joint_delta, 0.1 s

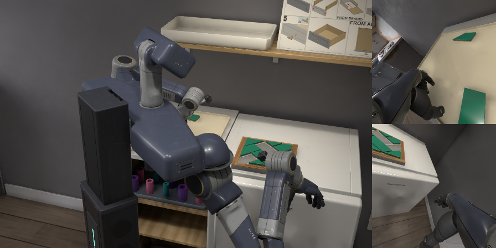R joints 78 54 -64 133 52 -101 30, 382 -270 947, 0 0 -100, 100 0 0, 96, tips 15 -12 123, 21 106 124, 4 106 125, -13 107 122, -28 104 102. L joints 68 100 -98 123 76 -110 150, 334 356 920, 1 0 -100, 13 -99 0, 38, tips 15 -10 124, 15 -83 125, 6 -44 74, -10 -40 66, -22 -39 60. Torso joints 516. Base. Camera -509 -1020 1808, 48 75 -46, 84 -54 1

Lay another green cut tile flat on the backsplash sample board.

R500499498500498501499500t500500500 L609525485517488536462501t500500500i500500500m500500500r500500500l500500500 B500500500
